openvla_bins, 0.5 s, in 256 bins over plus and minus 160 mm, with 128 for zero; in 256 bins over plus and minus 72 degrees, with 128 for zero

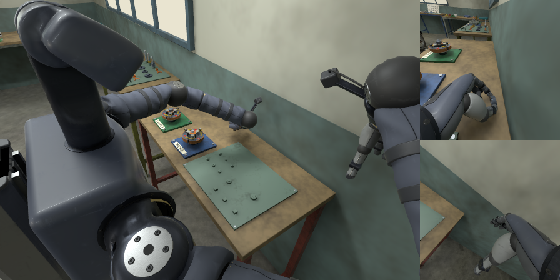R 322 44 472, 0 81 59, 83 -33 45, 96, tips 15 -12 123, 21 106 124, 4 106 125, -13 107 122, -28 104 102. L 170 -73 1162, 43 33 84, 74 40 -54, 10, tips 15 -29 124, 15 -64 125, 6 -45 62, -10 -42 56, -22 -42 51. Base. Camera 672, 0 -80 -60

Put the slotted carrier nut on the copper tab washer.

128 128 128 128 128 128 255 128 128 128 128 128 128 128 128 128 128 128 128 128 128 128 128 128 128 128 128 128 0 128 128 128 128 128 128 128 128 128 128 128 128 128 128 128 62 128 128
